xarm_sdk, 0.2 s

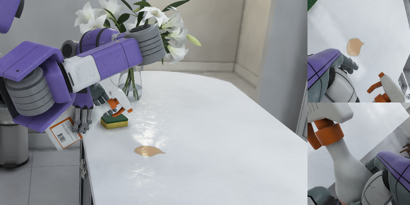R 310 -119 138, -1 23 -97, -48 -86 -20, 49, tips 17 16 124, 20 80 126, 3 80 126, -13 78 122. L 433 -115 187, -55 -83 -9, -55 28 79, 96, tips 15 12 123, 21 -106 124, 4 -106 125, -13 -107 122. Camera -601 -916 660, 81 48 -34, 53 -85 8
right.set_servo_cartesian([310.3, -118.7, 138.4, -168.7, 6.5, -27.7])
right.set_gripper_position(436)
right.move_thumb(17.1, 15.8, 124.5)
right.move_index(20.4, 80.4, 125.6)
right.move_middle(3.4, 79.6, 125.7)
right.move_ring(-12.9, 77.8, 121.5)
left.set_servo_cartesian([433.0, -115.0, 187.0, 96.2, -37.3, -37.2])
left.set_gripper_position(850)
left.move_thumb(15.0, 12.0, 123.1)
left.move_index(21.1, -105.7, 124.2)
left.move_middle(4.0, -106.2, 125.3)
left.move_ring(-12.6, -106.9, 121.5)

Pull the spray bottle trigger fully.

right.set_servo_cartesian([310.0, -117.6, 140.6, -168.7, 6.6, -27.7])
right.set_gripper_position(304)
right.move_thumb(16.1, 55.8, 110.5)
right.move_index(20.1, 55.3, 120.4)
right.move_middle(4.1, 65.2, 122.1)
right.move_ring(-12.7, 72.1, 120.5)
left.set_servo_cartesian([432.6, -115.0, 187.1, 96.2, -37.3, -37.2])
